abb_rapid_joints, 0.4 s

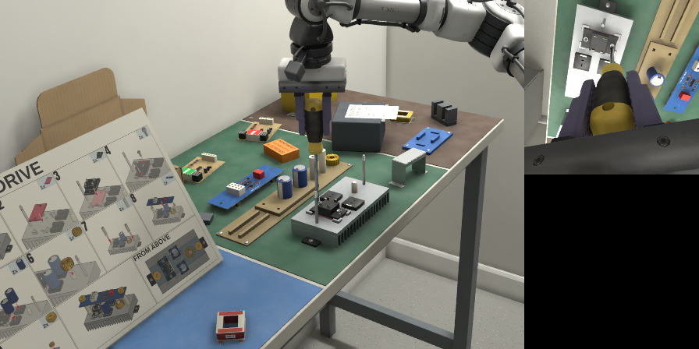R joints 24 107 -72 101 -69 103 -59, 646 231 202, 0 0 -100, 62 78 0, 31. Torso joints 615. Base. Camera -306 831 697, 79 -41 -46, -49 -87 -7
MoveAbsJ [24.1,107.1,-72.1,101.1,-69.4,103.3,-59.3], vmax, fine, tool0;
g_MoveTo 31.3;
Set_torso [615.4];
Set_base [0.0,0.0,0.0];

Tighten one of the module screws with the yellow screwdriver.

MoveAbsJ [23.8,105.8,-71.2,101.0,-70.2,104.6,-107.4], vmax, fine, tool0;
g_MoveTo 21.8;
